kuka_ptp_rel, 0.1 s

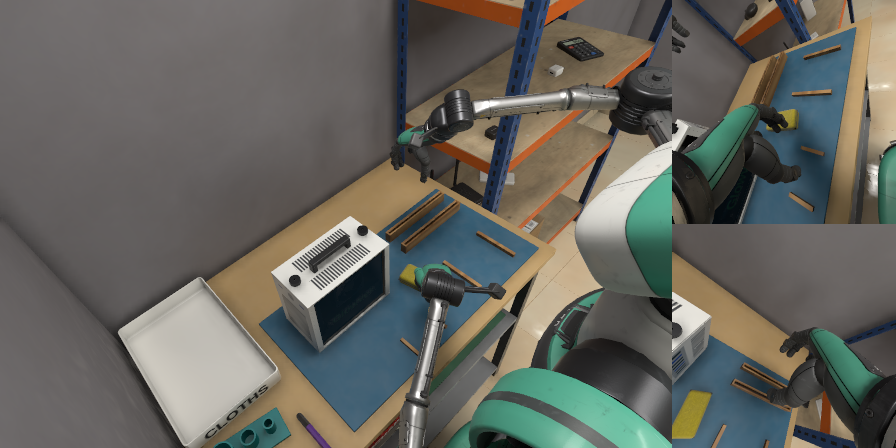R joints 101 56 -99 102 -114 65 -124, 558 -226 288, -1 0 -100, 100 -6 -2, 62, tips 15 8 124, 24 85 126, 7 85 125, -10 41 66, -22 39 59. L joints 25 18 -56 115 21 -74 13, 356 -80 108, 3 1 -100, -63 77 -1, 66, tips 15 -7 124, 24 -87 126, 6 -87 125, -10 -40 66, -21 -39 60. Torso joints 345. Base. Camera 67 414 957, 54 -43 -72, -69 -71 -10

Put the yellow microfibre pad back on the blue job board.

R: GRIP(62.1)
L: PTP_REL {A1 -0.84, A2 0.48, A3 -0.01, A4 1.40, A5 -1.14, A6 -0.88, A7 1.47}
L: GRIP(65.5)
